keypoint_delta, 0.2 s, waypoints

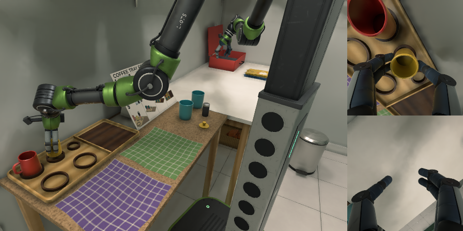R 361 342 1563, 0 96 29, 88 -14 45, 56, tips 0 -37 145, 12 36 147, -12 36 147. L -440 522 686, -13 99 -5, -39 0 92, 44, tips 0 31 145, 12 -30 146, -12 -31 147. Base. Camera 592, 2 47 88, 100 -5 0

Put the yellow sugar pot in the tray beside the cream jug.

R500500500496501498504499502t500499500i500500500m500500500 L500514500506499486494499514t500488497i500510498m500512498 B500500500
